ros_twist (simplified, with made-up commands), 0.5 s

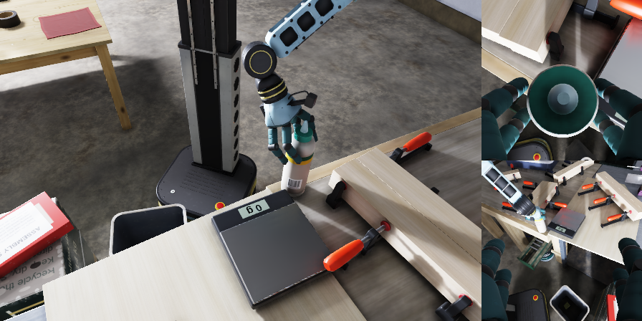R 426 -65 1367, 18 81 -56, 97 -25 -5, 112, tips 19 -66 131, 19 66 131, -19 66 131, -19 -66 131. L 378 439 975, 13 53 -84, 97 -24 0, 64, tips 19 39 131, 19 -42 131, -19 -41 131, -19 40 131. Camera 926 486 1511, -64 -22 -74, -34 94 2

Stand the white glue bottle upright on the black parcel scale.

right_twist: {linear: {x: 0.000, y: 0.000, z: 0.000}, angular: {x: 0.00, y: 0.00, z: 0.00}}
right_gripper: {position: 0.112}
right_thumb: {thumb_x: 0.000, thumb_y: 0.000, thumb_z: 0.000}
right_index: {index_x: 0.000, index_y: 0.000, index_z: 0.000}
right_middle: {middle_x: 0.000, middle_y: 0.000, middle_z: 0.000}
right_ring: {ring_x: 0.000, ring_y: 0.000, ring_z: 0.000}
left_twist: {linear: {x: 0.000, y: 0.000, z: 0.000}, angular: {x: 0.00, y: 0.00, z: 0.00}}
left_gripper: {position: 0.052}
left_thumb: {thumb_x: 0.000, thumb_y: -0.004, thumb_z: 0.000}
left_index: {index_x: 0.000, index_y: 0.013, index_z: 0.000}
left_middle: {middle_x: 0.000, middle_y: 0.013, middle_z: 0.000}
left_ring: {ring_x: 0.000, ring_y: -0.013, ring_z: 0.000}
